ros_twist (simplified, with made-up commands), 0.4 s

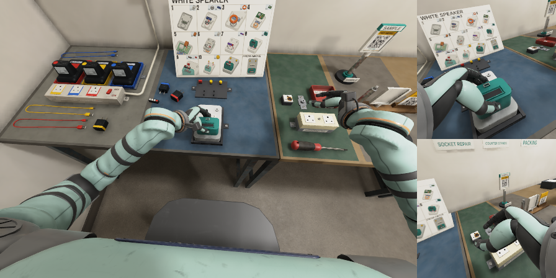R 493 -300 163, 59 53 -61, 67 -74 0, 17, tips 13 19 104, 13 60 105, 5 36 62. L 437 36 70, 1 -56 -83, -100 1 -1, 41, tips 15 -13 104, 20 -67 105, 3 -67 105. Base. Head 4 54. Camera 130 4 539, 47 4 -88, 7 -100 -1

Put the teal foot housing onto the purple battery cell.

right_twist: {linear: {x: 0.000, y: 0.000, z: 0.000}, angular: {x: 0.00, y: 0.00, z: 0.00}}
right_gripper: {position: 0.017}
right_thumb: {thumb_x: 0.000, thumb_y: 0.000, thumb_z: 0.000}
right_index: {index_x: 0.000, index_y: 0.000, index_z: 0.000}
right_middle: {middle_x: 0.000, middle_y: 0.000, middle_z: 0.000}
left_twist: {linear: {x: 0.001, y: 0.000, z: -0.008}, angular: {x: 0.00, y: 0.00, z: 0.00}}
left_gripper: {position: 0.027}
left_thumb: {thumb_x: 0.000, thumb_y: 0.000, thumb_z: 0.000}
left_index: {index_x: 0.000, index_y: 0.000, index_z: 0.000}
left_middle: {middle_x: 0.000, middle_y: 0.000, middle_z: 0.000}
cmd_vel: {linear: {x: 0.000, y: 0.000}, angular: {z: 0.000}}
head: {pan: 0.00, tilt: 0.00}
